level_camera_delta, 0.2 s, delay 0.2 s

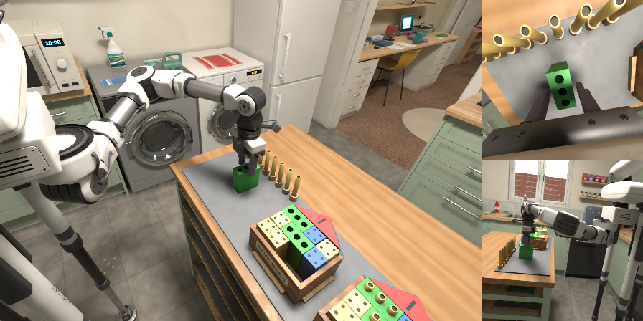R 37 507 593, 0 100 0, 51 0 -86, 51. Base. Camera 606, 2 63 78, 100 -4 0

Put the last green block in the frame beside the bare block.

R500498500500500500477 B500500500
